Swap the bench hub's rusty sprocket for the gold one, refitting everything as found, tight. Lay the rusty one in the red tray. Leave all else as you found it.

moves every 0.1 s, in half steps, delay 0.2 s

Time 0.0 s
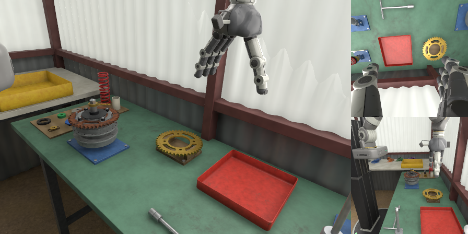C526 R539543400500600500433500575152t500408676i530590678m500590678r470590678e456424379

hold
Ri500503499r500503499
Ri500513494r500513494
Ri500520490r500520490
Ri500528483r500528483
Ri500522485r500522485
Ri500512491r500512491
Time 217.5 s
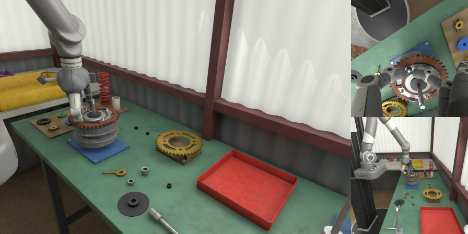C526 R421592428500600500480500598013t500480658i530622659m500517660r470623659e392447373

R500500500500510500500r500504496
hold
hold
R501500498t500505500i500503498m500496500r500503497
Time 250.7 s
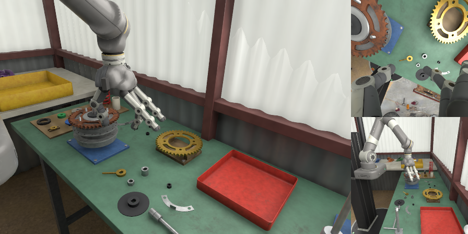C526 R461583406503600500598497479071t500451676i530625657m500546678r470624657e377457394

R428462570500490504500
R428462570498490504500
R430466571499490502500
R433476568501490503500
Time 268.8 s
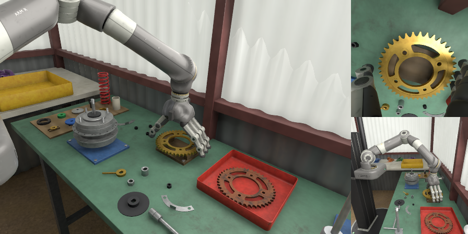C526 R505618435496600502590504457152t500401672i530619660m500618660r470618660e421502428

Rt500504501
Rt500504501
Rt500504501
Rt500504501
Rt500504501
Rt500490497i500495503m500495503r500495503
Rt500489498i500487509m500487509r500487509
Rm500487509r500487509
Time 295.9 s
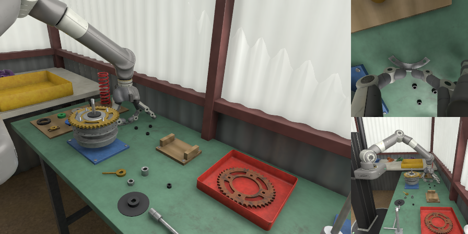C526 R450624484500600500583500555010t500481658i530623659m500514660r470622659e386500433

R500470500i500492506r500492506
R501444498i500492505r500492505
R500422494500496500500i500492505r500492505e486456475
R497406481500490500500i500492505r500492505e484442465
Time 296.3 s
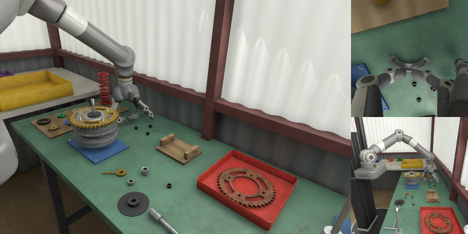C526 R450621484500600500583500555010t500481658i530613666m500514660r470613666e385498432

R496402468498482499500i500492505r500492505e488432456
R496406453498472499500i500492504r500492504e494424446
R495416438499464502500i500493504e498420436
R494428424499456502500i500494503r500496502
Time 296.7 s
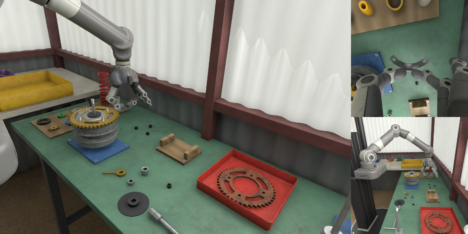C526 R449601480501600501579499562010t500481658i530603672m500514660r470603673e382485424

R493438413497448501500r500496501
R491450406497444501500
R491462401498442499500
R492484404498434499500
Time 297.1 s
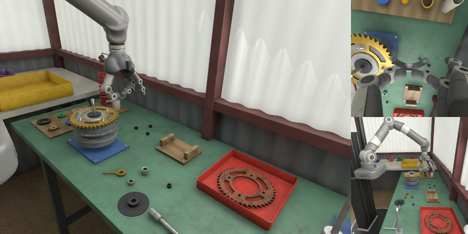C526 R448585464500600501555499584010t500481658i530596676m500514660r470596676e383466408

R493508413496432500500
R495532444496446500500
R497546475498466499500e509506510
R499532493498484499500
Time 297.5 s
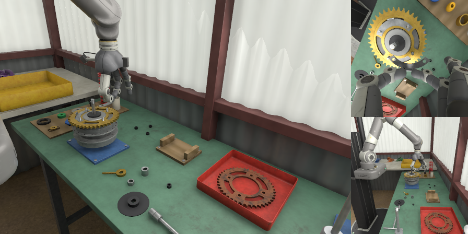C526 R446580446500600502515498599010t500481658i530595676m500514660r470594676e387453389

R499510497
hold
hold
R499502502
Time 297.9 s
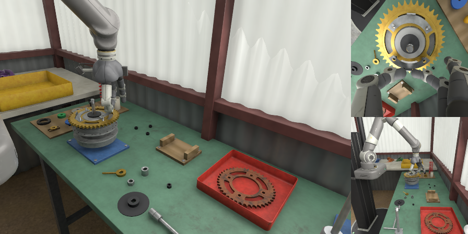C526 R446587440500600500493500600010t500481658i530595676m500514660r470594676e389454390

R500504500
R500508500
R500512500
hold
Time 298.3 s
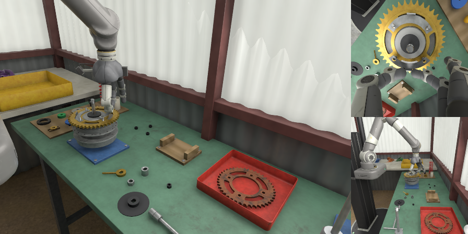C526 R446588440500600500493500600010t500481658i530595676m500514660r470594676e389454391

hold
hold
R500508500
R500516500
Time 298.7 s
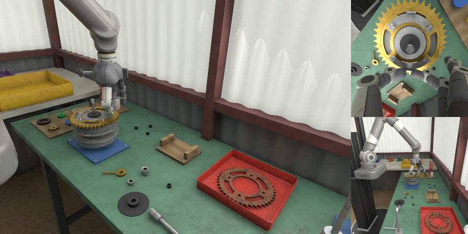C526 R446590440500600500493500600010t500481658i530595676m500514660r470594676e389455392

R500512500
hold
hold
Rt500506497m500491495
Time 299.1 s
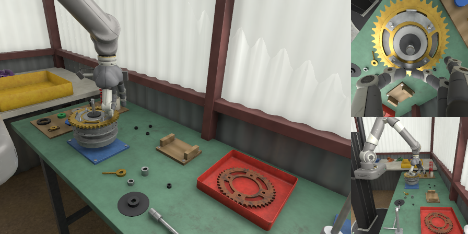C526 R446592440500600500493500600010t500481658i530595676m500514660r470594676e389456393

Rt500502499m500497499
Rt500499500m500501500
Rt500498500m500502500
Rt500496500m500504500
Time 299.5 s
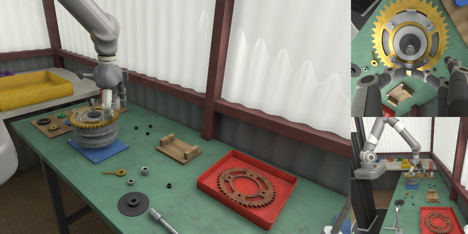C526 R446592440500600500493500600010t500481658i530595676m500514660r470594676e389456393

Rt500495500i500510495m500507500r500510495
Rt500497500i500517491r500516492
Ri500517490r500521488
R500496500i500515490m500501500r500515490
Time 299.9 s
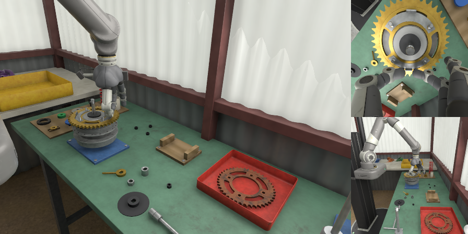C526 R446592440500600500493500600017t500478658i530597676m500518660r470596675e389456393

R502476501500498500500i500512491r500512491
R506456507500492500500i500511491r500509493
R524466531500478500500r500508494
R546494558500466500500r500504497
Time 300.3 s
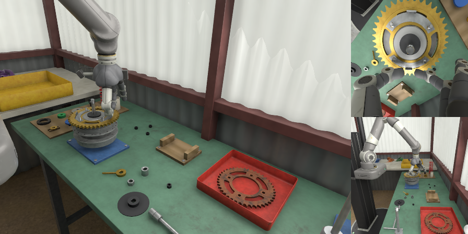C526 R446589440500600500492500600022t500476658i530618663m500521660r470617663e389455392

R558522576499464502500r500502498e533546572
R560538576499466502500i500501499
R559544578500468500500
R561546579503468499500
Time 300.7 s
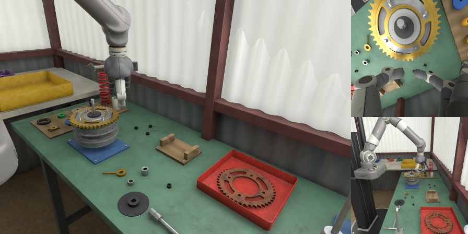C526 R453586449500600500474500597022t500476658i530624658m500521660r470624657e394460399

R560548576503468499500r500501500
R558550574503466499500e552570554
R549562565503466499500
R539576553503466499500
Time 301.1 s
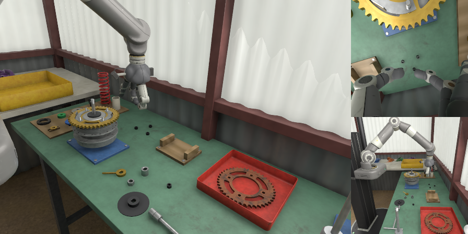C526 R467597469500600499448501585022t500476658i530625657m500521660r470625656e406474414

R524572531503472499500
R512558513503480499500
R502532505503488499500
R499510502
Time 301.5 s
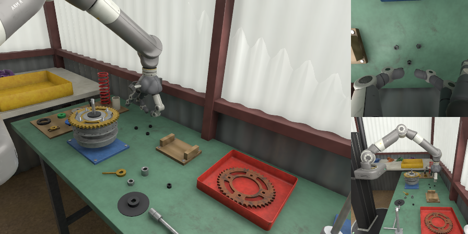C526 R476610479500600499430500571022t500476658i530625657m500521660r470625657e416489423

hold
hold
R501516498
R501530498
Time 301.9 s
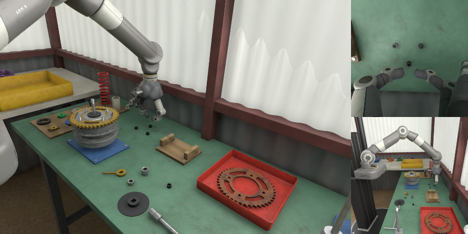C526 R476616481500600500425500566022t500476658i530625657m500521660r470625657e418491424

R501534498
R500528500
R498522499
R498518499
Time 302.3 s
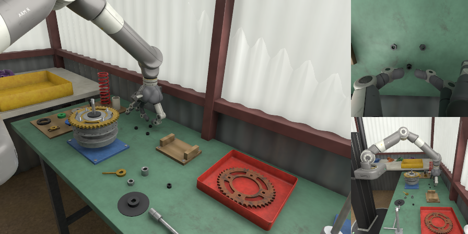C526 R476621480500600500425500566022t500476658i530625657m500521660r470625657e419494425

R500510500
Re494502504
hold
hold
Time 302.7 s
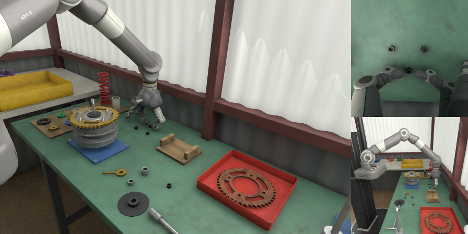C526 R476625480500600500425500566022t500476658i530625657m500521660r470625657e420496426

Rt500505500m500495500
hold
Rt500505500m500495500
Rt500504500m500495500
